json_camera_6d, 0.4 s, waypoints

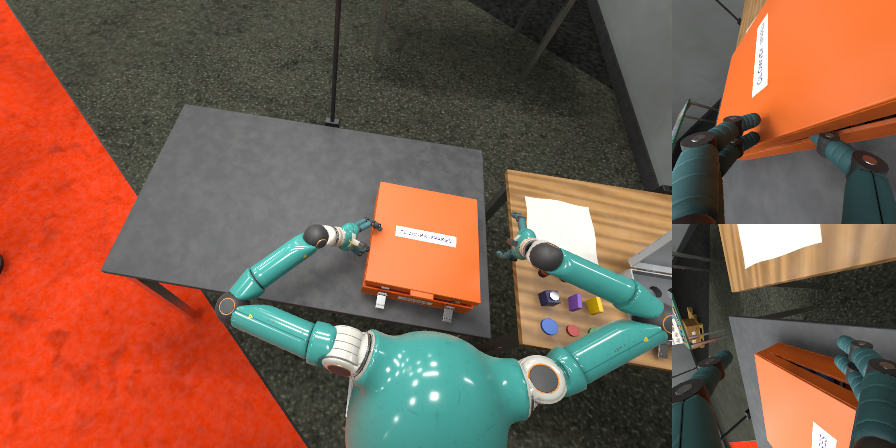R 549 36 1096, 10 -20 98, -17 96 21, 115, tips 0 -67 145, 12 66 147, -12 65 146. L 122 43 1137, 76 3 64, -27 92 27, 52, tips 0 35 146, 12 -33 147, -12 -35 147. Base. Camera 1124, 5 -46 -89
{"right": {"position": [0.549, 0.036, 1.096], "rotation": [0.980, 0.189, -0.057, -0.172, 0.961, 0.214], "gripper": 0.115, "thumb": [0.000, -0.067, 0.145], "index": [0.012, 0.066, 0.147], "middle": [-0.012, 0.065, 0.146]}, "left": {"position": [0.122, 0.043, 1.137], "rotation": [0.588, 0.379, -0.715, -0.266, 0.925, 0.272], "gripper": 0.052, "thumb": [0.000, 0.035, 0.146], "index": [0.012, -0.033, 0.147], "middle": [-0.012, -0.035, 0.147]}, "base": [0.000, 0.000, 0.000]}

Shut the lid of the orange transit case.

{"right": {"position": [0.549, 0.036, 1.096], "rotation": [0.981, 0.188, -0.056, -0.173, 0.963, 0.205], "gripper": 0.115, "thumb": [0.000, -0.067, 0.145], "index": [0.012, 0.065, 0.146], "middle": [-0.012, 0.065, 0.146]}, "left": {"position": [0.117, 0.042, 1.138], "rotation": [0.589, 0.372, -0.717, -0.268, 0.927, 0.261], "gripper": 0.036, "thumb": [0.000, 0.032, 0.145], "index": [0.012, -0.034, 0.147], "middle": [-0.012, -0.031, 0.147]}, "base": [0.000, 0.001, 0.000]}
